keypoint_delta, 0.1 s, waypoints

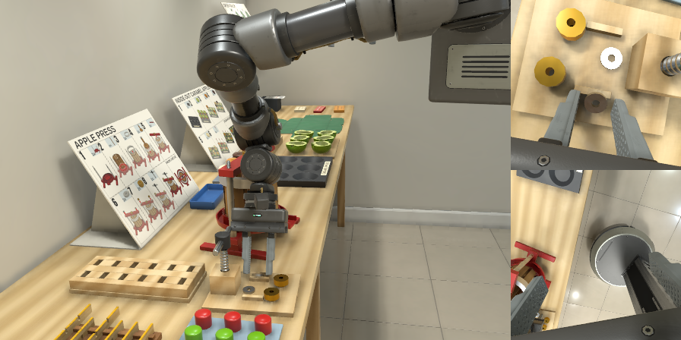R 257 67 1365, 0 100 0, 97 0 26, 110. L -18 482 895, -8 91 -40, -98 0 21, 35. Base. Camera 511, -1 29 96, 100 5 0

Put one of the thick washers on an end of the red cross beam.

R500500500 L500502499500500501500500502 B500500500
